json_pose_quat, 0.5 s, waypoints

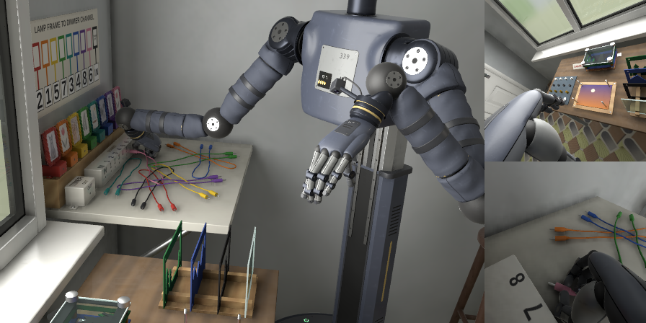R 285 -707 -3, -2 -51 -86, -97 21 -10, 0, tips 19 35 106, 19 57 107, 7 43 68, -10 41 61, -21 40 55. L 422 292 261, 0 0 -100, -100 0 0, 96, tips 15 12 123, 21 -106 124, 4 -106 125, -13 -107 122, -28 -104 102. Base. Camera 1150 934 646, -59 -74 -34, -79 61 5
{"right": {"position": [0.285, -0.707, -0.003], "rotation": [0.170, 0.597, -0.758, 0.201], "gripper": 0.000, "thumb": [0.019, 0.035, 0.106], "index": [0.019, 0.057, 0.107], "middle": [0.007, 0.043, 0.068], "ring": [-0.010, 0.041, 0.061], "little": [-0.021, 0.040, 0.055]}, "left": {"position": [0.422, 0.292, 0.261], "rotation": [0.000, 0.707, -0.707, 0.000], "gripper": 0.096, "thumb": [0.015, 0.012, 0.123], "index": [0.021, -0.106, 0.124], "middle": [0.004, -0.106, 0.125], "ring": [-0.013, -0.107, 0.122], "little": [-0.028, -0.104, 0.102]}, "base": [0.000, 0.000, 0.000]}

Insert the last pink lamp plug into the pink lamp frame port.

{"right": {"position": [0.285, -0.706, 0.018], "rotation": [0.171, 0.598, -0.757, 0.200], "thumb": [0.018, 0.044, 0.102], "index": [0.021, 0.048, 0.103], "middle": [0.007, 0.044, 0.064], "ring": [-0.010, 0.042, 0.056], "little": [-0.021, 0.041, 0.052]}, "left": {"position": [0.423, 0.292, 0.261]}}
